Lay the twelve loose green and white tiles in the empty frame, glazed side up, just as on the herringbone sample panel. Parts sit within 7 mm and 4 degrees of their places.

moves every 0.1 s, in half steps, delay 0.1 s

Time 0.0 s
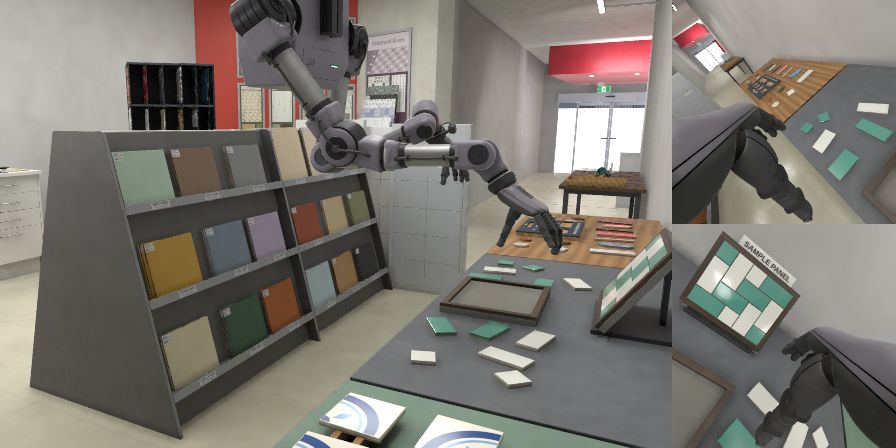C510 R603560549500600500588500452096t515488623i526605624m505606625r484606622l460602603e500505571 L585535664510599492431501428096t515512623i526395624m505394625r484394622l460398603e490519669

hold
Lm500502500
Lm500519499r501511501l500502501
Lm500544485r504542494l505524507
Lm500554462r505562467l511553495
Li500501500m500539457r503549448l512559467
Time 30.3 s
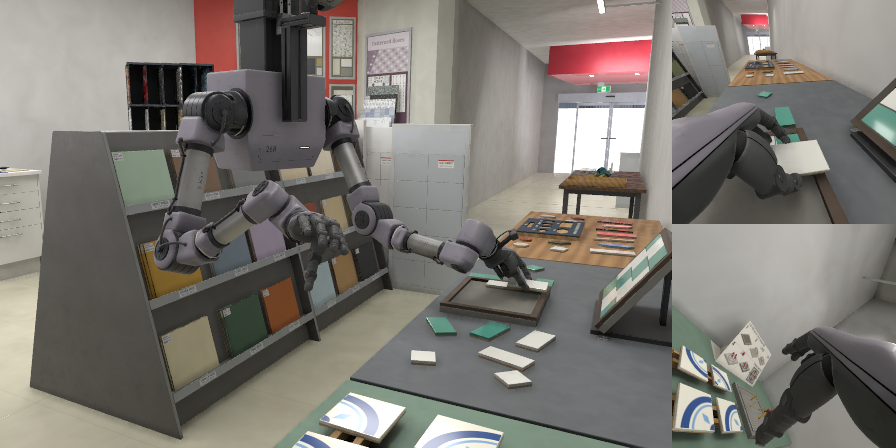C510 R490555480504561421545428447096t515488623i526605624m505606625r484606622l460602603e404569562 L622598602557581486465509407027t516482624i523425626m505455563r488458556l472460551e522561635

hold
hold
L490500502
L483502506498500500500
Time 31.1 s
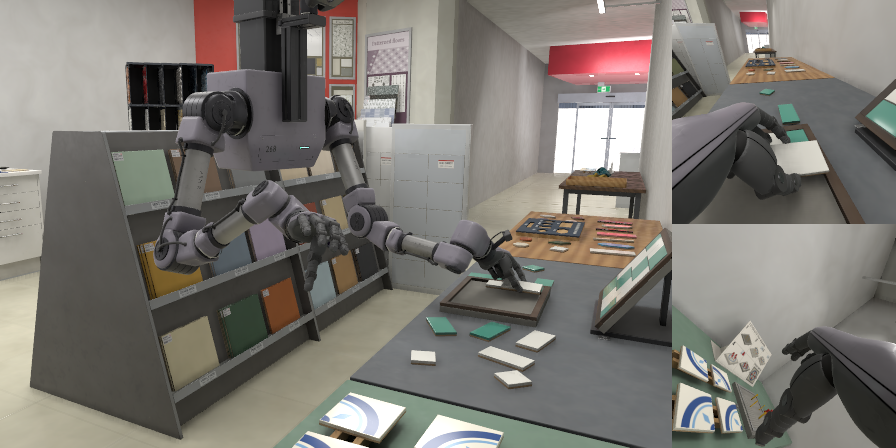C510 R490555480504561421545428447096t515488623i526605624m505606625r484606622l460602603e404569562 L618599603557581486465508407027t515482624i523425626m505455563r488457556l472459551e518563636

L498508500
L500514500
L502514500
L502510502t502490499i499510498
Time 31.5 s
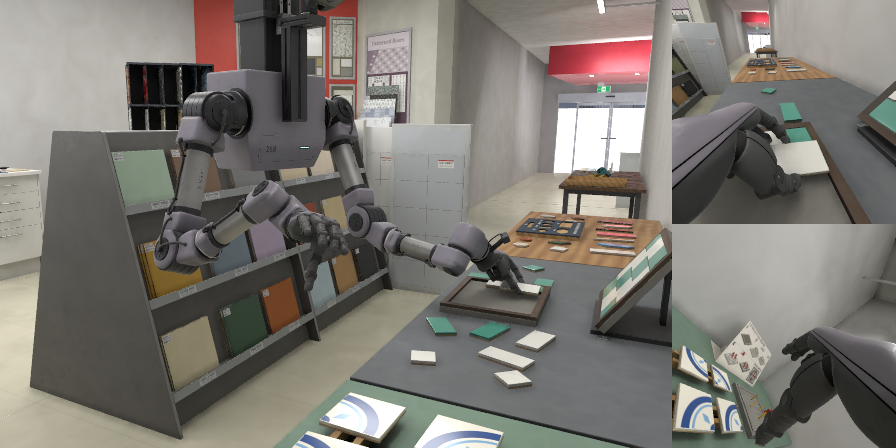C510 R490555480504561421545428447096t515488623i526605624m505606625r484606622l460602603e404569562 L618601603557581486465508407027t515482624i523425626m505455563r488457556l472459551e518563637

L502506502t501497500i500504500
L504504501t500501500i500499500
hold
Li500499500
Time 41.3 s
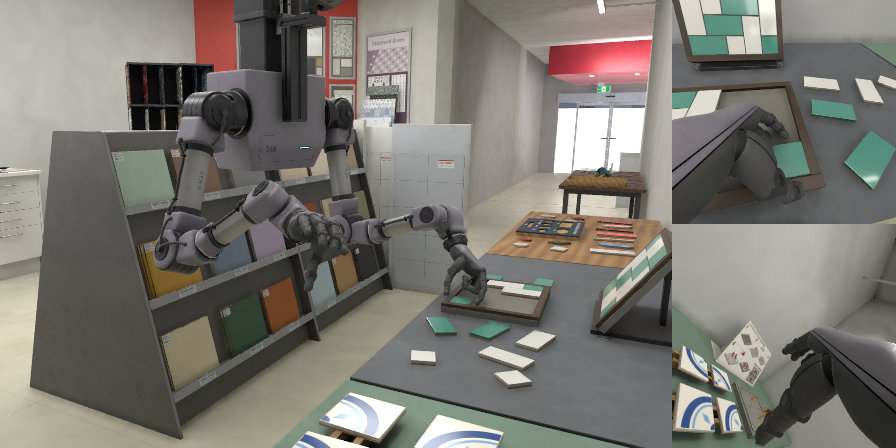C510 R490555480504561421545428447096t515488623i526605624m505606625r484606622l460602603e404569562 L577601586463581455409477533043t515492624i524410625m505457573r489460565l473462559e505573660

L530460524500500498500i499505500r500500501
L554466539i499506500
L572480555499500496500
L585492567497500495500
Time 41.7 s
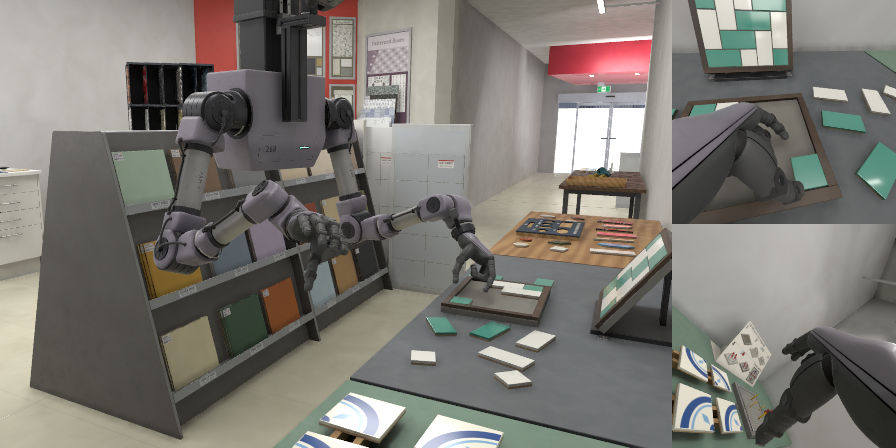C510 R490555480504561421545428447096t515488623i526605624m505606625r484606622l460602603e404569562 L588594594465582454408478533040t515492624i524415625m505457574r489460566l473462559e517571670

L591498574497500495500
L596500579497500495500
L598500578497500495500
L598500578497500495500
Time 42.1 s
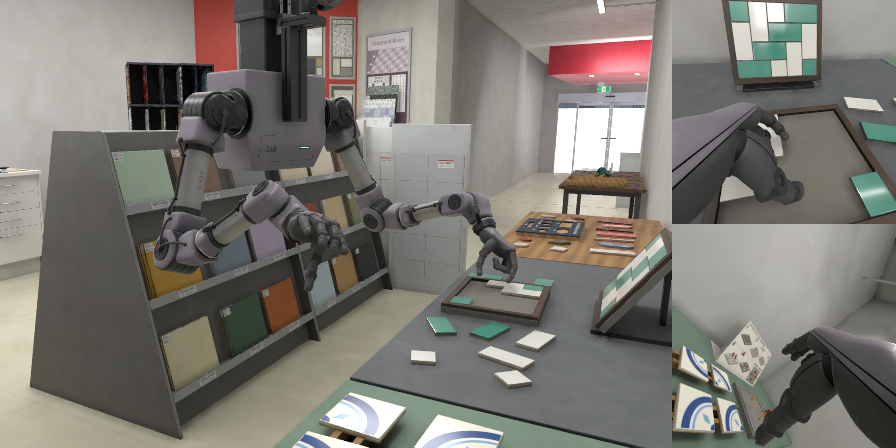C510 R490555480504561421545428447096t515488623i526605624m505606625r484606622l460602603e404569562 L608594611467582453408483534040t515492624i524416625m505457574r489460566l473462559e534563689

L595500577496500493500
L595500577496500493500
L597500576499500494500
L597500576499500494500
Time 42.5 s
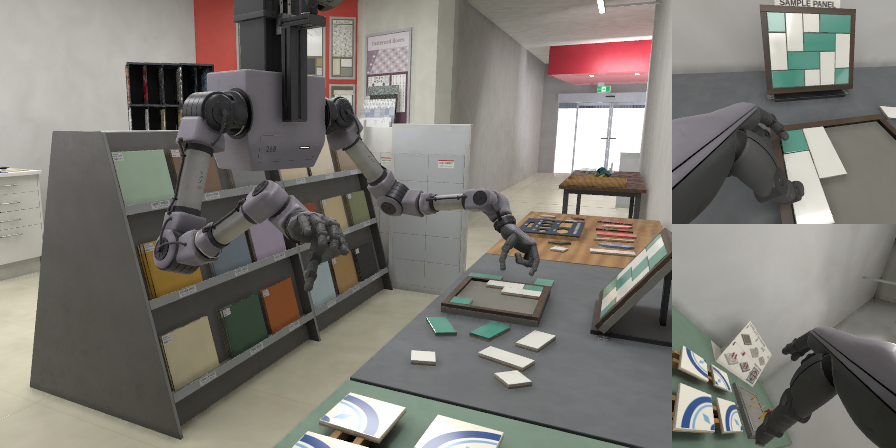C510 R490555480504561421545428447096t515488623i526605624m505606625r484606622l460602603e404569562 L629594628470582451407487535040t515492624i524416625m505457574r489460566l473462559e547552696

L595500575497500495500
L583506567499500494500
L570514556499500494500
L547518536
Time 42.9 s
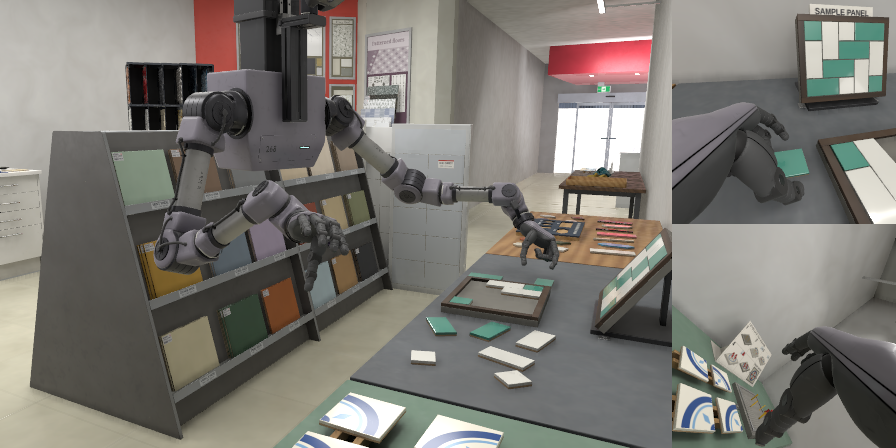C510 R490555480504561421545428447096t515488623i526605624m505606625r484606622l460602603e404569562 L648595642473582449407492536040t515492624i524416625m505457574r489460566l473462559e559542690

L530518524
L513512511
L503506503
hold
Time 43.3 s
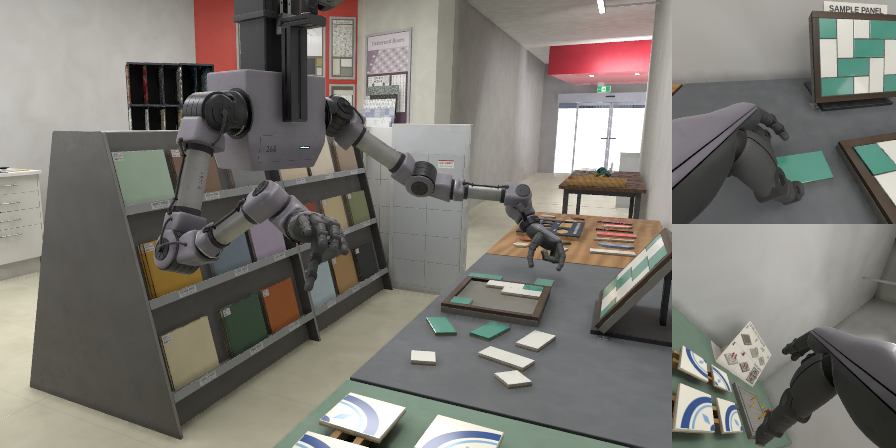C510 R490555480504561421545428447096t515488623i526605624m505606625r484606622l460602603e404569562 L652597645474582449407492536040t515492624i524416625m505457574r489460566l473462559e564537685

L500502500
L500500500500500498500
L500500500
hold
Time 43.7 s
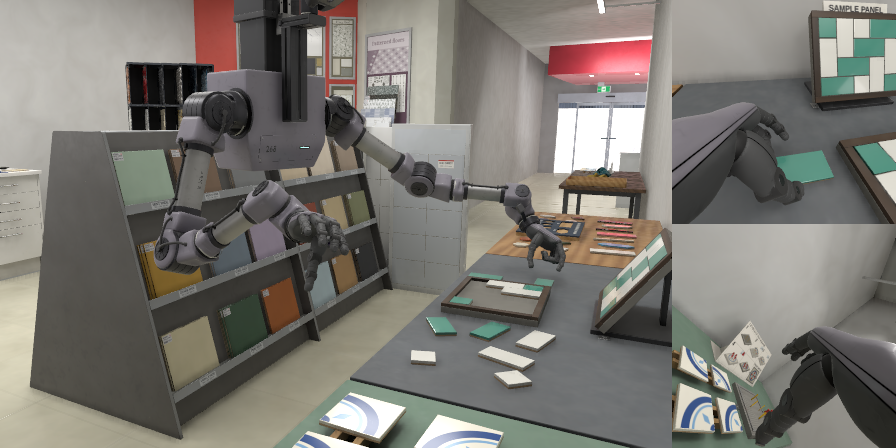C510 R490555480504561421545428447096t515488623i526605624m505606625r484606622l460602603e404569562 L652598645474582449407493536040t515492624i524416625m505457574r489460566l473462559e563538685

hold
L500518490
L496540481i500502500
L493546477t501497500i500504500
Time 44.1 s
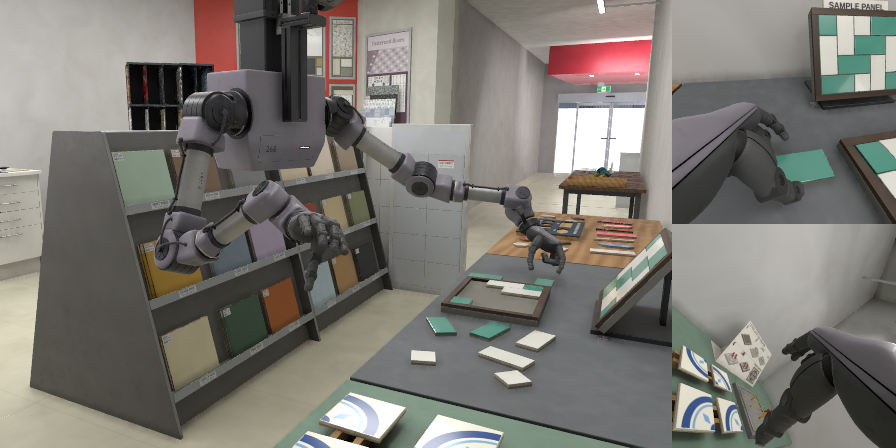C510 R490555480504561421545428447096t515488623i526605624m505606625r484606622l460602603e404569562 L652602643474582449407493536040t515492624i524416625m505457574r489460566l473462559e564537681

L492538481t501498500
L495526489t500501500i500501500
L496518493t500498500i500502500
L499510496t500496500i500505500
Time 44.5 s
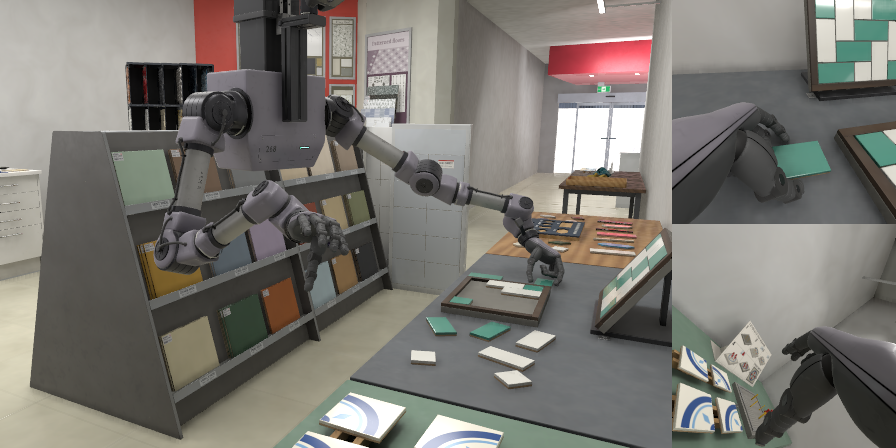C510 R490555480504561421545428447096t515488623i526605624m505606625r484606622l460602603e404569562 L650608640474582449407493536037t515490624i524419625m505457574r489460566l473462559e566534675

L498506498
Lt500496500i500505500
Lt500496500i500504500
hold
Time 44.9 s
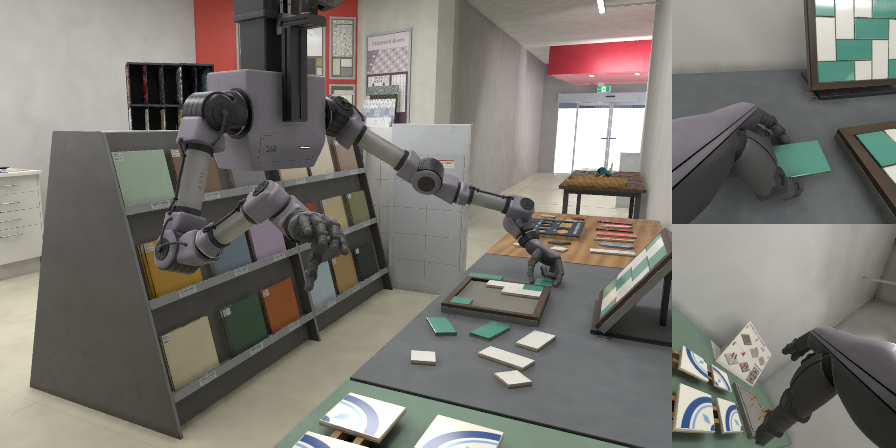C510 R490555480504561421545428447096t515488623i526605624m505606625r484606622l460602603e404569562 L650608640474582449407493536031t516486624i523424625m505457574r489460566l473462559e567534674

Lt499496500i499504500
Lt499495500i499504500
Lt499500500i500501500
Lt500495500i500504500r500500499
L495496497t500490499i499509499m500500498r500500497l500500498
L492482494t500486498i499513497m500500497
L485462479m500500497r500500497l500500497
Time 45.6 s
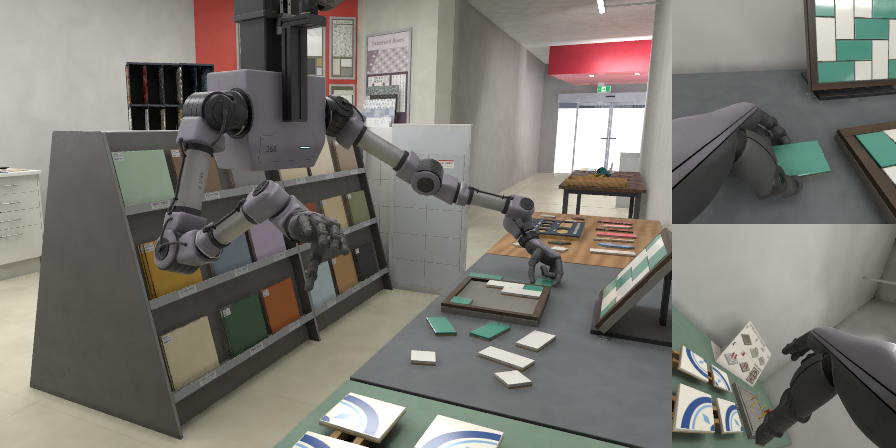C510 R490555480504561421545428447096t515488623i526605624m505606625r484606622l460602603e404569562 L650608639474582449407493536028t515484624i523426626m505457573r489460564l473462558e563539678

L477442460500500498500t502486498i499514497m500500497r500500497
L460442433497500497500t503486498m500500497r500500497l500500498
L447454412495500495500m500500497r500500497l500500498
L440472397494500493500
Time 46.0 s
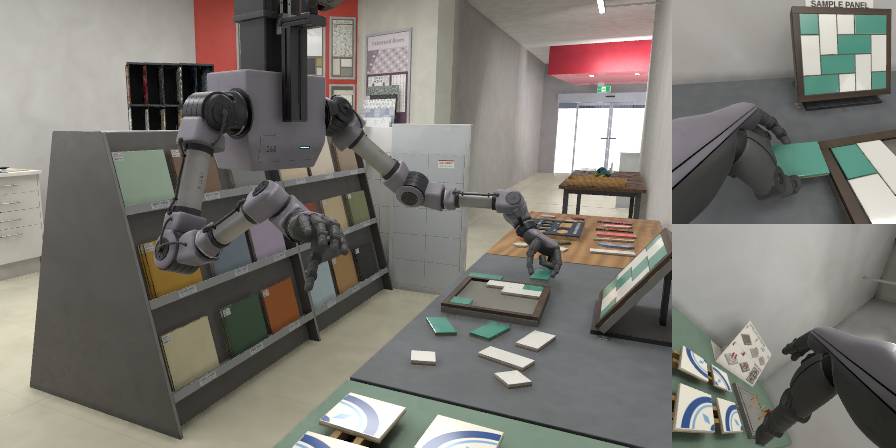C510 R490555480504561421545428447096t515488623i526605624m505606625r484606622l460602603e404569562 L643597629476582449407495535027t514484624i523426625m505457568r489460560l473462555e553549686

L439488393494500493500m500500497r500499497l500499498
L438498391495500495500
L438500391497500495500t503486498m500500497l500499498
L436500391496500493500m500499498r500499499l500499498
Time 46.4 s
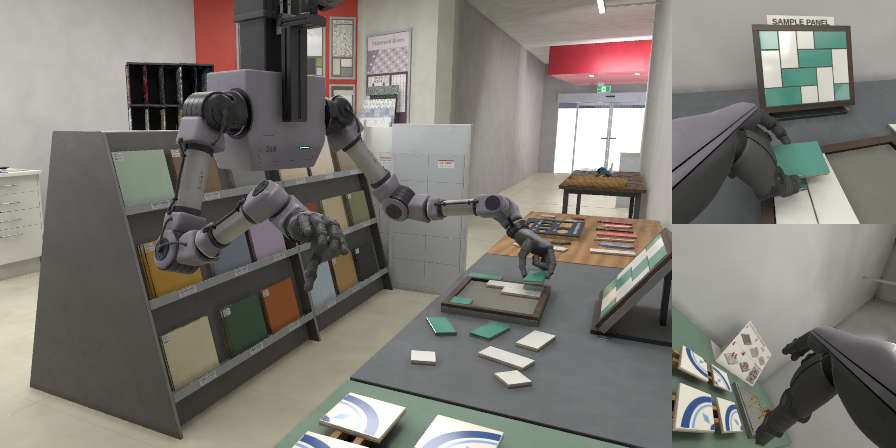C510 R490555480504561421545428447096t515488623i526605624m505606625r484606622l460602603e404569562 L630595606480582446406500535027t514484624i523426625m505457565r488459557l473461553e542560675

L437500395494500493500
L440500401495500495500
L449500413497500495500m500499499r500499499l500499499
L462504433
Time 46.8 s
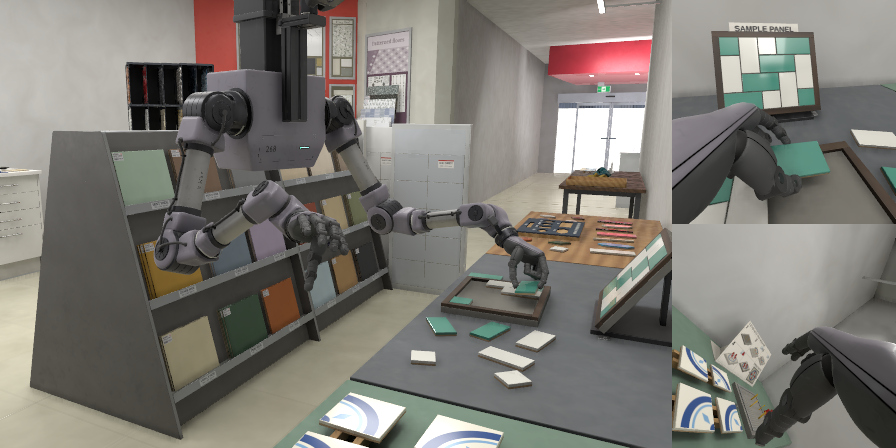C510 R490555480504561421545428447096t515488623i526605624m505606625r484606622l460602603e404569562 L617595584484581444406506535028t515484624i523426625m505456564r488458556l472460551e531565660

L476514456499500496500
L487516478
L494516493
L500510500
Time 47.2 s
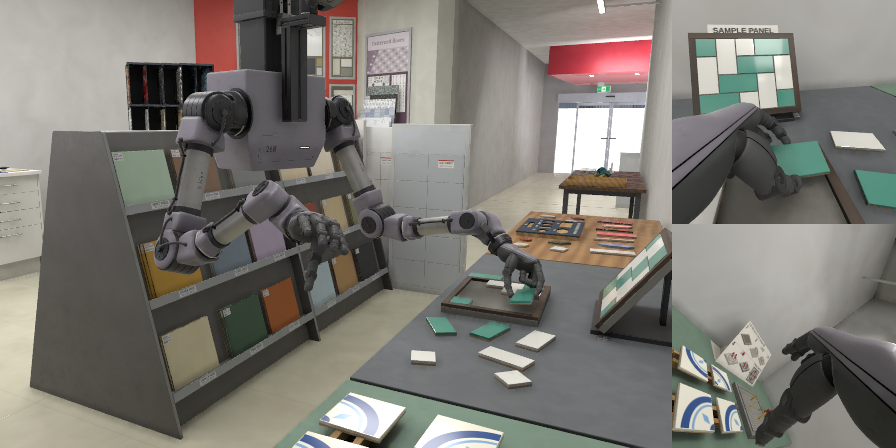C510 R490555480504561421545428447096t515488623i526605624m505606625r484606622l460602603e404569562 L612597575486581443407508535028t515484624i523426625m505455563r488457556l472459551e527566654

hold
hold
L500504502498498500500
L501508504498496500500
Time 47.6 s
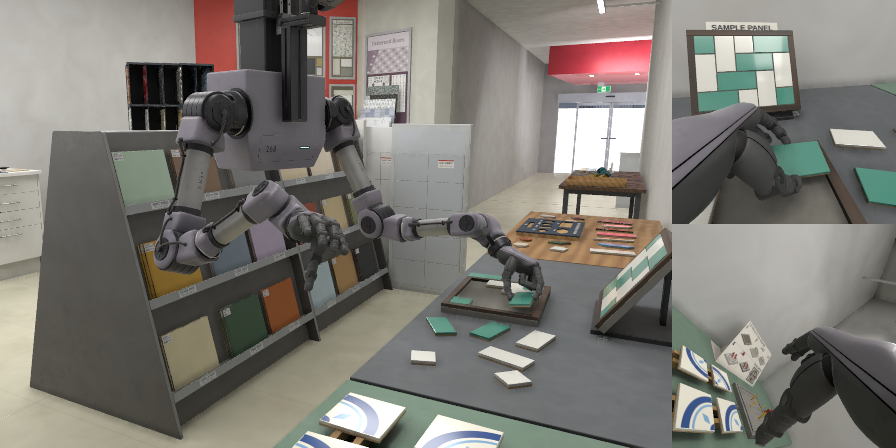C510 R490555480504561421545428447096t515488623i526605624m505606625r484606622l460602603e404569562 L612598575486581443406508534028t515484624i523426625m505455563r488457556l472459551e527566655

L501512504
L500514500
L502514498
L502512498t502489499i499510498
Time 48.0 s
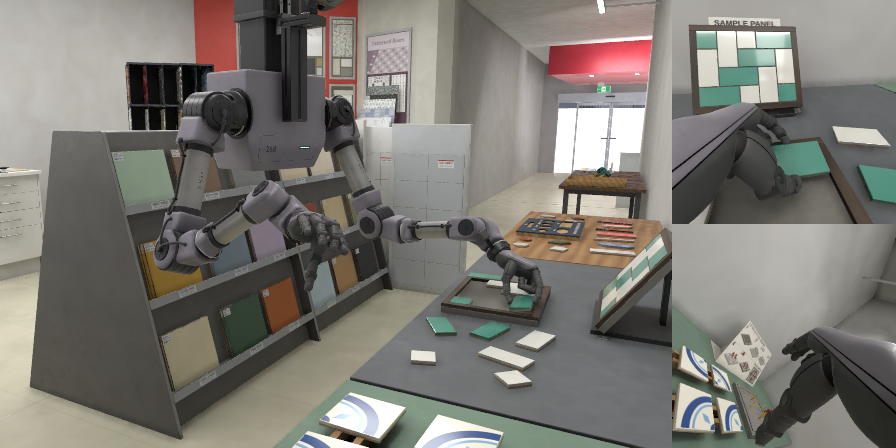C510 R490555480504561421545428447096t515488623i526605624m505606625r484606622l460602603e404569562 L612602575487581442406508533028t515484624i523426625m505455563r488457556l472459551e526566655

L501506496t501496500i500504500
L501502496t500501500i500499500
hold
Lt500501500i500499500
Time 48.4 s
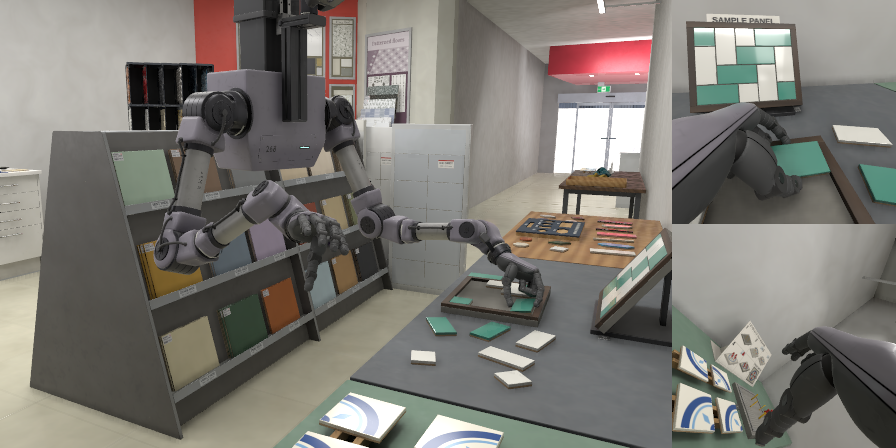C510 R490555480504561421545428447096t515488623i526605624m505606625r484606622l460602603e404569562 L613602575487580442406508533031t515486624i523425626m505455563r488457556l472459551e526566654

Lt500501500
Lt500503500i500497500
Lt500507500i501493500m500501503r500501503l500501502
Lt500509500i501493500m500501506r500502506l501502505
Lt500508500m500500506r500503506l501503506
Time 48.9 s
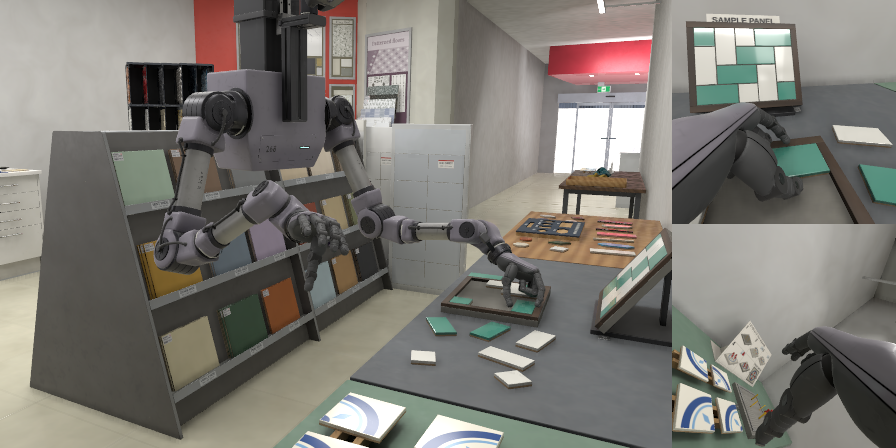C510 R490555480504561421545428447096t515488623i526605624m505606625r484606622l460602603e404569562 L613602575487580442406508533037t515489624i524420626m505456565r488458557l472460552e526566654

Li500498500m500500506r500501506l500502505
L498494500m500500505r500500504l500500504
L498482500498498498500t499502500m500501504r500500503l500500502
L501468504498490498500t499498500
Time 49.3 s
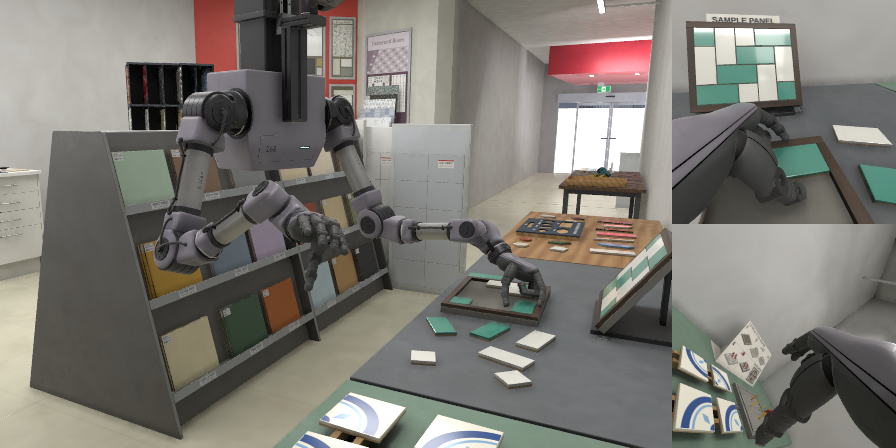C510 R490555480504561421545428447096t515488623i526605624m505606625r484606622l460602603e404569562 L612601575487580442406508533044t515496624i524417626m505456572r489460565l473462559e526566654

L500458510500482500500t500496500r500500501l500500501
L500462516500472502500t500496500m500500501
L499476523501462504500
L498488529501450506500
